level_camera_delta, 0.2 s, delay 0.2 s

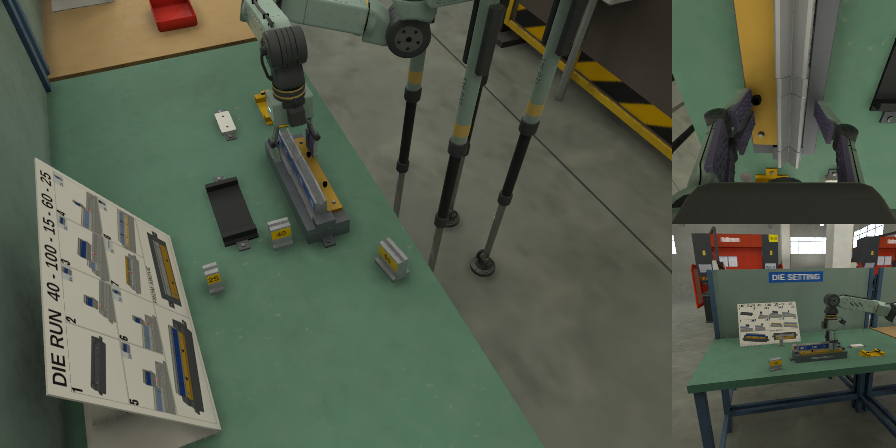R -92 755 881, 1 100 1, -93 1 -37, 66. Base. Camera 824, 0 75 66, 100 0 0

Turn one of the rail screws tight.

R513500495499501501498 B500500500
